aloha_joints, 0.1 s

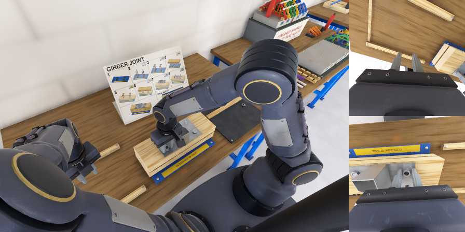R joints -64 51 -35 105 15 44 19, 370 39 114, 0 0 -100, -11 99 0, 26. L joints 13 12 -1 114 -25 52 21, 376 326 171, 0 0 -100, 35 -94 0, 29. Torso joints 582. Base. Camera 33 234 760, 54 -36 -76, -52 -85 3
[0.227, 0.212, -0.020, 1.983, -0.428, 0.904, 0.367, 0.26, -1.117, 0.887, -0.603, 1.839, 0.263, 0.760, 0.328, 0.24, 0.582, 0.000, 0.000, 0.000]

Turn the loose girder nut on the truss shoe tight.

[0.226, 0.212, -0.020, 1.983, -0.428, 0.905, 0.367, 0.26, -1.029, 0.843, -0.477, 1.842, 0.113, 0.741, -0.029, 0.24, 0.582, 0.000, 0.000, 0.000]
